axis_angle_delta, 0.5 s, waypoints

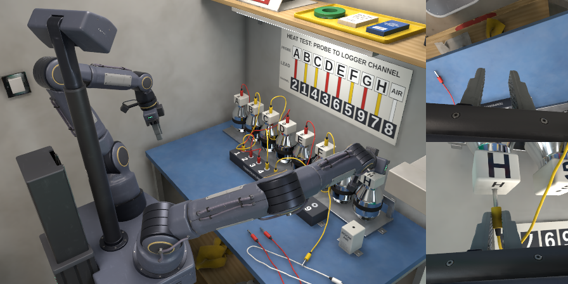R 777 -326 253, 80 24 -56, -29 96 0, 13. L 287 271 263, 16 -8 -98, 44 90 0, 31. Base. Camera -215 -931 1030, 44 72 -54, 83 -55 -5

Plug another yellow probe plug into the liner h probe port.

right position: -0.1 0.0 -1.7; rotation: 0.01 0.99 0.15 0.9; gripper: 0.0
left position: 0.0 0.0 0.0
base: 0.0 0.0 0.0
